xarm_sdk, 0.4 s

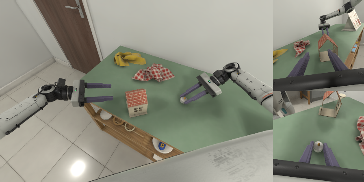R 426 -376 809, -1 74 -67, 100 2 0, 36. L 515 31 893, 0 -97 -26, -100 0 0, 70. Base. Head -14 52. Camera 143 -18 1348, 60 -15 -79, -24 -97 0
right.set_servo_cartesian([425.8, -376.0, 809.0, -179.8, -48.1, 90.8])
right.set_gripper_position(239)
left.set_servo_cartesian([514.5, 30.6, 893.5, -179.8, -74.9, -90.1])
left.set_gripper_position(467)
base.move(0.0, 0.0, 0.0)
head.move(-14.0, 52.1)

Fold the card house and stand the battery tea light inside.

right.set_servo_cartesian([440.9, -303.2, 813.0, -179.9, -48.1, 90.4])
right.set_gripper_position(187)
left.set_servo_cartesian([514.5, 30.6, 893.5, -179.9, -74.8, -90.2])
base.move(0.0, 0.1, 0.0)
head.move(-14.0, 52.0)
